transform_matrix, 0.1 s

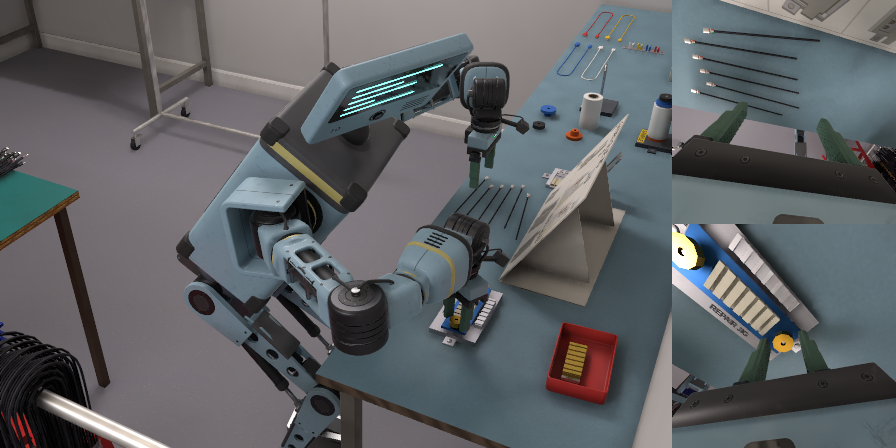R 447 -185 42, -1 0 -100, 79 -61 -1, 41. L 395 249 135, 1 0 -100, -12 -99 0, 97. Base. Camera 673 -1390 1091, -31 77 -56, 93 36 -2
right matrix: 0.611 0.792 -0.013 0.447 0.792 -0.611 -0.003 -0.185 -0.011 -0.008 -1.000 0.042; gripper: 0.041
left matrix: 0.992 -0.122 0.011 0.395 -0.122 -0.993 -0.004 0.249 0.012 0.003 -1.000 0.135; gripper: 0.097
base: 0.000 0.000 0.000

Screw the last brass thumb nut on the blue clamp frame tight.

right matrix: 0.160 0.987 -0.007 0.447 0.987 -0.160 -0.001 -0.185 -0.002 -0.006 -1.000 0.041
left matrix: 0.992 -0.122 0.011 0.394 -0.122 -0.992 -0.004 0.250 0.011 0.003 -1.000 0.134
